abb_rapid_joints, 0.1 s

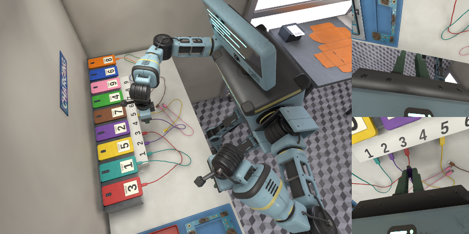R joints 123 15 -89 79 96 -93 67, 550 -44 998, 0 1 -100, -6 -100 -1, 11. L joints 136 72 -81 124 110 -110 54, 370 343 1092, 1 2 -100, -2 -100 -2, 23. Torso joints 409. Base. Camera 566 494 1857, -15 -51 -85, -96 29 0
T_ROB_R: MoveAbsJ [123.2,15.1,-88.8,78.8,96.4,-93.4,67.2], vmax, fine, tool0;
T_ROB_R: g_MoveTo 11.3;
T_ROB_L: MoveAbsJ [136.2,72.3,-81.1,123.8,110.2,-109.6,54.0], vmax, fine, tool0;
T_ROB_L: g_MoveTo 23.2;
Set_torso [408.9];
Set_base [0.0,0.0,0.0];

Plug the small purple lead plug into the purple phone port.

T_ROB_R: MoveAbsJ [120.4,12.7,-89.8,69.6,93.3,-91.5,57.8], vmax, fine, tool0;
T_ROB_R: g_MoveTo 6.3;
T_ROB_L: MoveAbsJ [136.2,72.3,-81.1,123.8,110.3,-109.6,54.0], vmax, fine, tool0;
Set_base [0.1,0.0,0.0];
